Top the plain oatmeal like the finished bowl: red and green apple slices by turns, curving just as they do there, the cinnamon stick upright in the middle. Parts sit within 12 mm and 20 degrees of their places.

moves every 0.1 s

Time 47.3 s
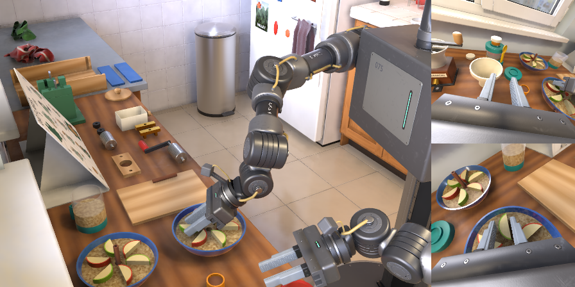C531 R480693470426567500500500600031e532620524 L519671409407534485484500599031e629645367

R503491502
R506482506500499500500
R504479520500497500500e486473522
R500481536500494499495e478462536
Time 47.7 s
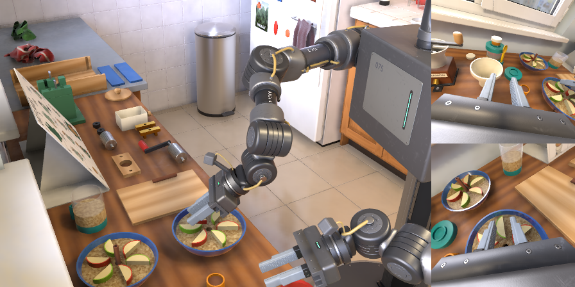C531 R481686475426567497497500600031e530615528 L520671409407534485484499599031e629645367

R496487549500491499500e476455546
R495492555500490498500e476462554
R494495557501489498500
R493497556501489498500e475489572
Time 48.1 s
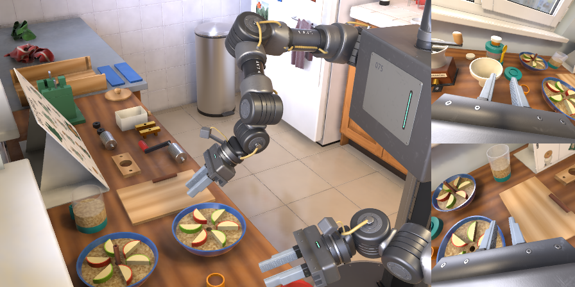C531 R480682497428568487482500598026e520600550 L519671409407534485484499599031e629645367

R491499555500489498500
R490502555500489498500
R490503555500489499500
R489504554501489499500
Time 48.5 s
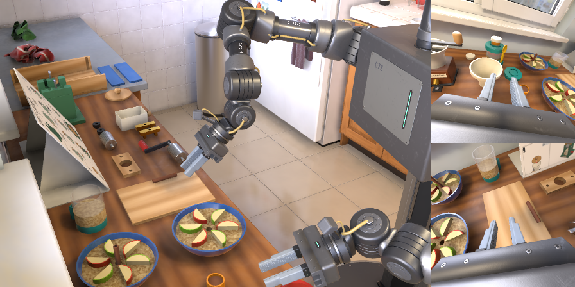C531 R476683519432569476467500594026e514599583 L519671409407534485484500599031e629645367

R488507553501489499500
R486511550500489499500e511515578
R486518539500492499500
R485522524500495500500
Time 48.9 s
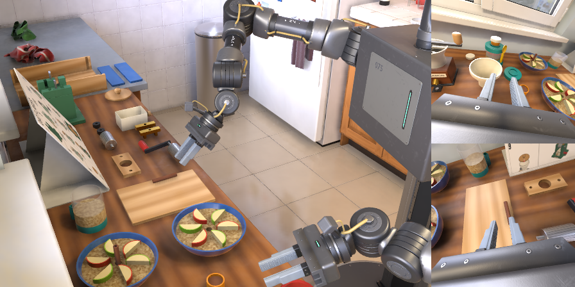C531 R471689538437571468455500589026e517605613 L519670409407534485484500599031e629645367

R486521508500497500500
R489517499
R494509497
hold
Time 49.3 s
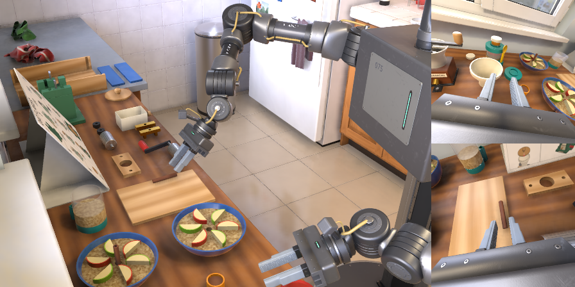C531 R467695538437570467453500588026e517611616 L519671409407534485484500599031e629645367

hold
hold
hold
R499502499
R498504499
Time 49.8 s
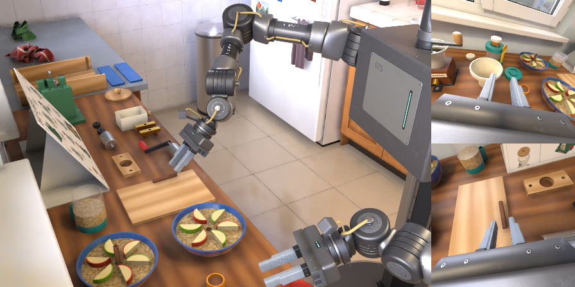C531 R467695538437570467453500588026e517611615 L519671409407534485484500599031e629645367

R498506498
R498505498
R498504498
R497504499501500500500
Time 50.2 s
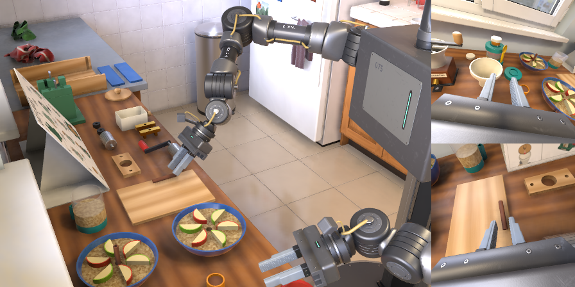C531 R466697537437570467453500588026e517613614 L519671409407534485484500599031e629645367

R497505499
R497505499
R497505498
R497505498
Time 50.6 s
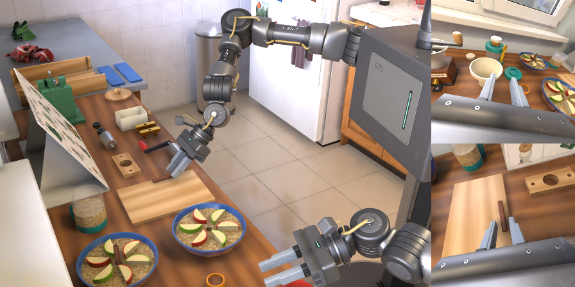C531 R464699537437571467453499588026e516614613 L519671409407534485484500599031e629645367

R498504498
R499502499
hold
hold
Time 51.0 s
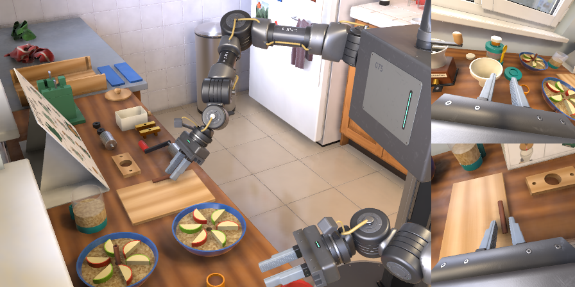C531 R464700536437571467453499588026e516615612 L519671409407534485484500599031e629645367

R500500500500500500483
hold
hold
R500499500500500500496
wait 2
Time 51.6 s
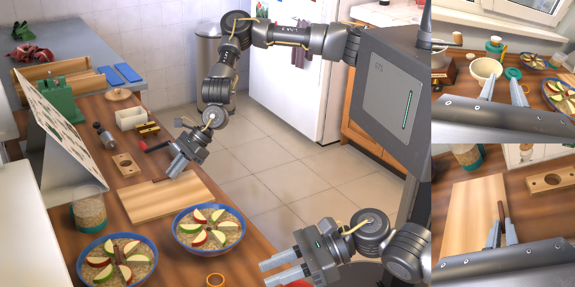C531 R464700536437571468453499588011e516615612 L519671409407534485484500599031e629645367

hold
hold
R500490501
R501478500500501499500e502482501
R503466494501504497500e499470487
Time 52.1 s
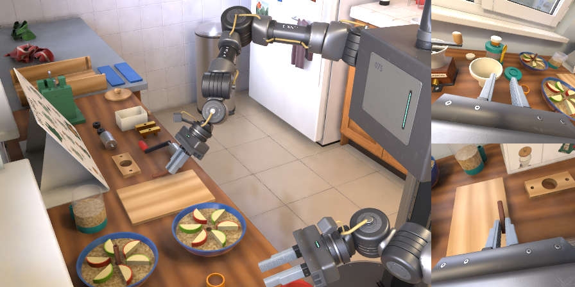C531 R464695536438571468454500589011e516612613 L519671409407534485484500599031e629645367

R506460487503509494500
R509463480504515490500
R511470476505520486500
R512477475506524483500
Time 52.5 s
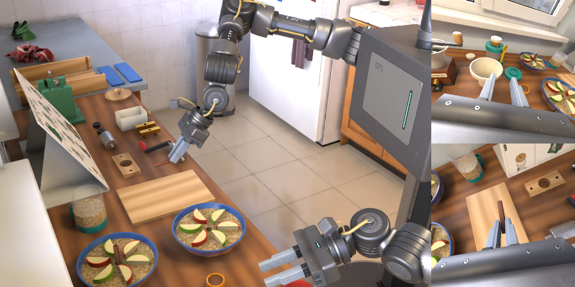C531 R467680528445582485475501597011e515598596 L519671409407534485484500599031e629645367

R512482476505525482500
R512486476503525482500
R513489476501525482500e509489443
R513491476499525482500e513486447
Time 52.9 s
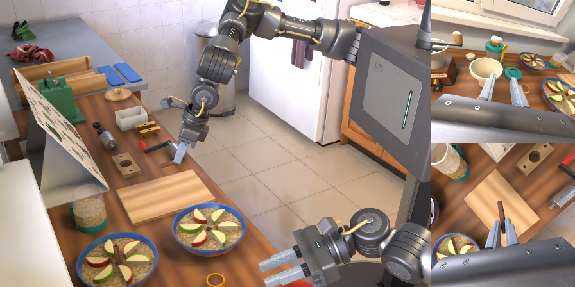C531 R472675518466594504511500599011e516591572 L519671409407534485484500599031e629645367

R512491475497525482500e514490451
R512493476495524483500e510502459
R511495476494524483500e511505464
R511496477493524484500e509509469
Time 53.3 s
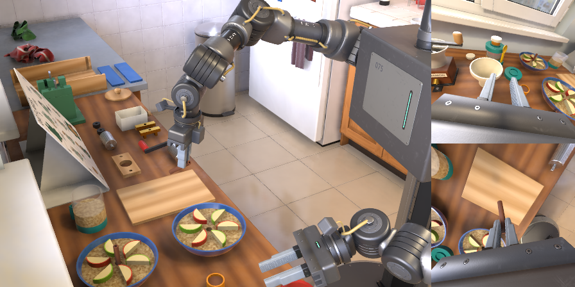C531 R477672508492600504545500589011e521590554 L519671409407534485484500599031e629645367

R511495476491524484500e507508476
R512497477490524485500
R511498477489524486500
R512499477487524487500e492509513
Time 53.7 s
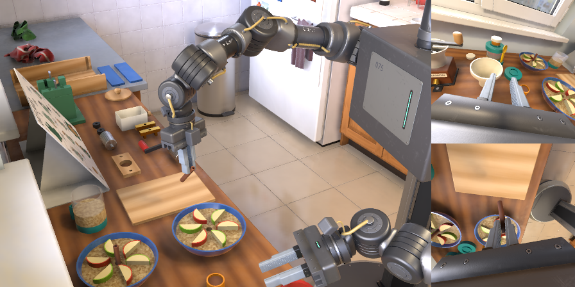C531 R482671498511599488573500568011e523595546 L520671409407534485484500599031e629645367

R512500477486524488500
R512500477485524490500
R512501476484524491500
R511501476483524493500
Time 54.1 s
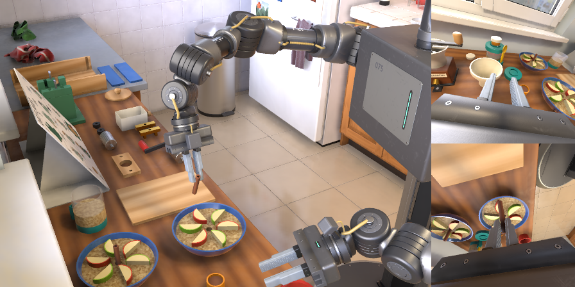C531 R486671488516591463592500539011e517601559 L519671409407534485484500599031e629645367

R511502476482524494500
R511504475482524496500
R512506475482524497500
R512509475482522499500
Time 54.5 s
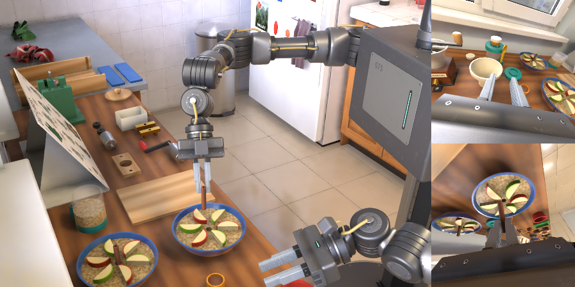C531 R491674477503578438600500506011e512617576 L519671409407534485484500599031e629645367

R512513477484519500500
R508516485490512500500
R504516494
R500509499
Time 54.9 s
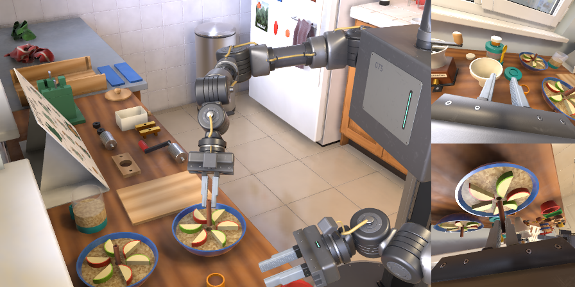C531 R493680472494570429600500491011e512631581 L519671409407534485484500599031e629645367

R500504500500500500500
hold
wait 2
R500501500
R500503500
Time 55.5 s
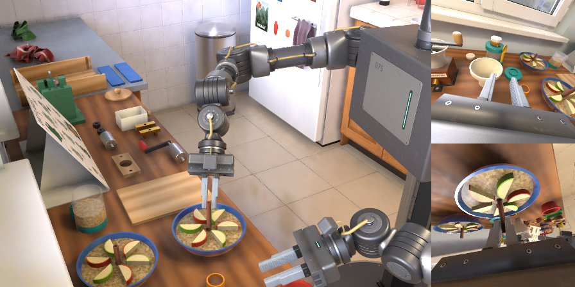C531 R493680472494570429600500491011e512631581 L519671409407534485484500599031e629645367

R500505500
R500505500
R500505500
R500505500
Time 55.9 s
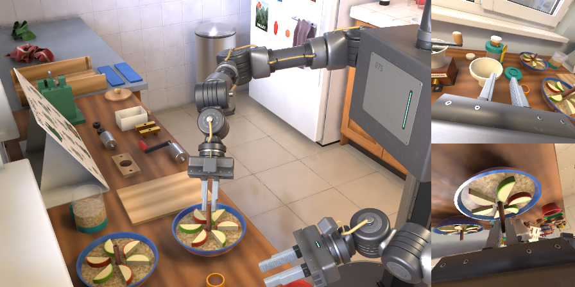C531 R493682472494571429600500491011e512633581 L519671409407534485484500599031e629645367

R500505501
R500505501
R500505500
R500505500
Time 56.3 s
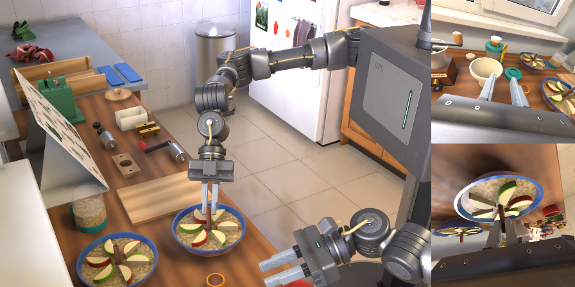C531 R493685472494570429600500491011e513634581 L519671409407534485484500599031e629645367

R500505500
R500506500
R500506500
R500505501
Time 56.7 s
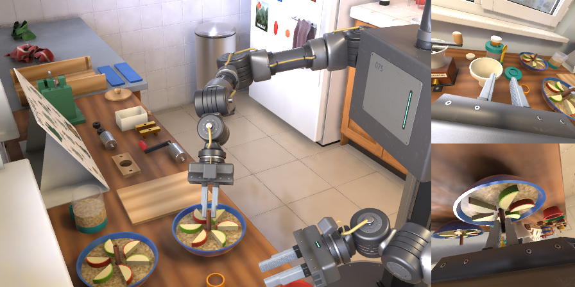C531 R493687472494570429600500491011e513636581 L519671409407534485484500599031e629645367

R500505501
R500505500
hold
R500500500
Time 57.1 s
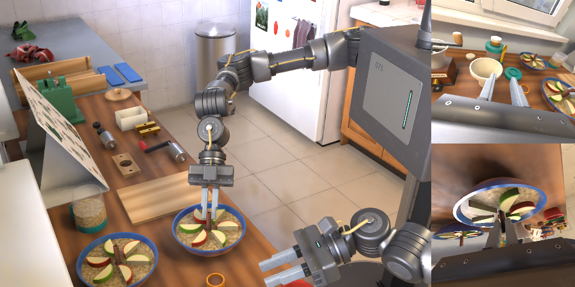C531 R493688472493570429600500491011e513637581 L520670409407534485484500599031e629645367

hold
hold
hold
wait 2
R500500500500500500525
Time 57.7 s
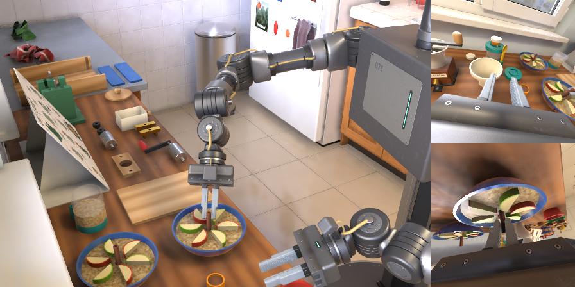C531 R493688472494570429600500491011e513637581 L519671409407534485484500599031e629645367

hold
hold
hold
R500498502
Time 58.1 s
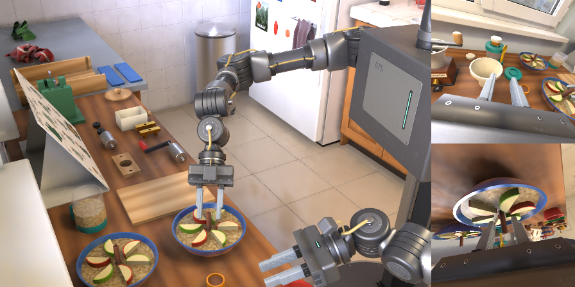C531 R493688472494570429600500491036e513637581 L519671409407534485484500599031e629645367

R501492507
R501483513
R502472522
R503464529
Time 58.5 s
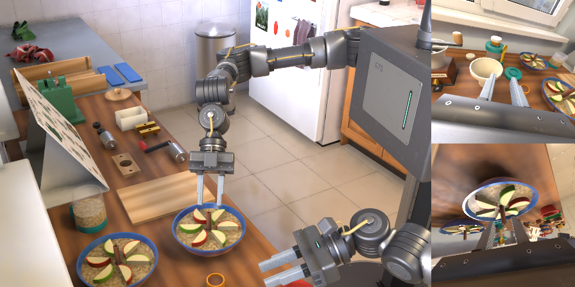C531 R494680479493570429600500491036e513633586 L519671409407534485484500599031e629645367

R503458534
R503457535
R502461532
R502470525
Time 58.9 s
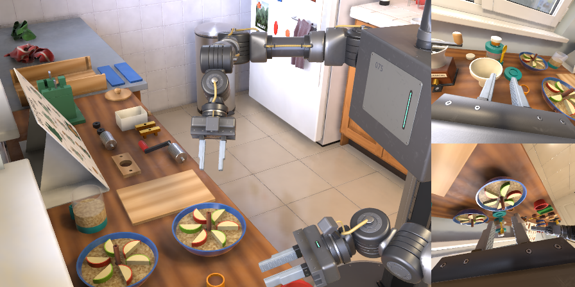C531 R495663492493570429600500491036e513624599 L519671409407534485484500599031e629645367

R501483514e502487513
Re501492505
hold
R500500499
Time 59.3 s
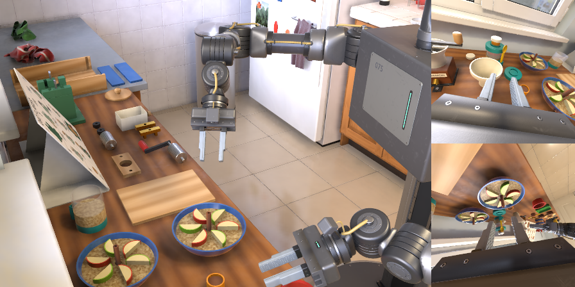C531 R495660494494570429600500491036e513620603 L519671409407534485484499599031e629645367

hold
hold
hold
hold
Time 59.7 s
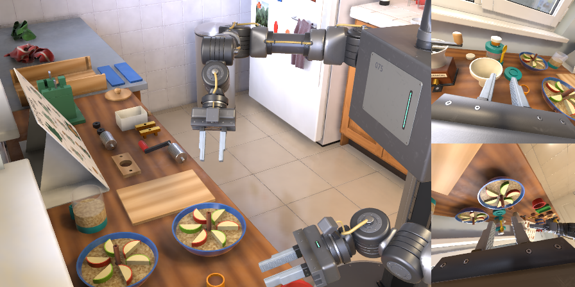C531 R495660494494570429600500491036e513620603 L519671409407534485484500599031e629645367

hold
hold
hold
hold
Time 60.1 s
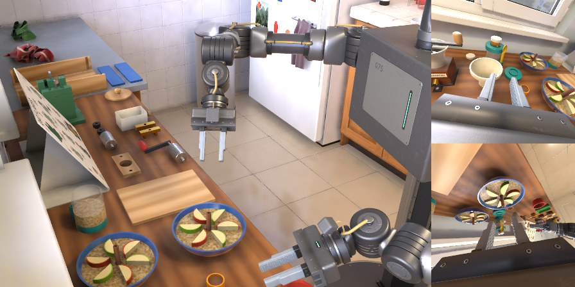C531 R495660494494570429600500491036e513620603 L519671409407534485484500599031e629645367

done
